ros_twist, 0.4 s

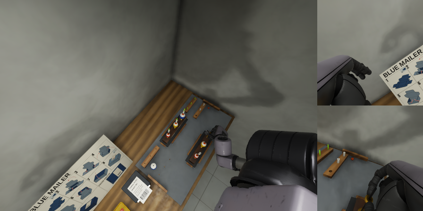R 108 -480 124, 28 -3 -96, -17 -99 -2, 4, tips 16 32 108, 22 57 109, 5 44 69, -11 41 61, -27 39 55. L 449 340 395, 0 0 -100, -100 0 0, 96, tips 15 12 123, 26 -105 124, 5 -106 125, -16 -106 122, -40 -102 103. Base. Head -54 60. Camera 199 -54 987, 29 -40 -87, -81 -58 0

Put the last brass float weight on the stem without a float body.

right_twist: {linear: {x: -0.001, y: -0.002, z: -0.124}, angular: {x: 0.00, y: -0.01, z: 0.00}}
right_gripper: {position: 0.001}
right_thumb: {thumb_x: 0.000, thumb_y: 0.000, thumb_z: 0.000}
right_index: {index_x: 0.000, index_y: 0.000, index_z: 0.000}
right_middle: {middle_x: 0.000, middle_y: 0.000, middle_z: 0.000}
right_ring: {ring_x: 0.000, ring_y: 0.000, ring_z: 0.000}
right_little: {little_x: 0.000, little_y: 0.000, little_z: 0.000}
left_twist: {linear: {x: 0.000, y: 0.000, z: 0.000}, angular: {x: 0.00, y: 0.00, z: 0.00}}
left_gripper: {position: 0.096}
left_thumb: {thumb_x: 0.000, thumb_y: 0.000, thumb_z: 0.000}
left_index: {index_x: 0.000, index_y: 0.000, index_z: 0.000}
left_middle: {middle_x: 0.000, middle_y: 0.000, middle_z: 0.000}
left_ring: {ring_x: 0.000, ring_y: 0.000, ring_z: 0.000}
left_little: {little_x: 0.000, little_y: 0.000, little_z: 0.000}
cmd_vel: {linear: {x: 0.000, y: 0.000}, angular: {z: 0.000}}
head: {pan: 0.00, tilt: 0.00}
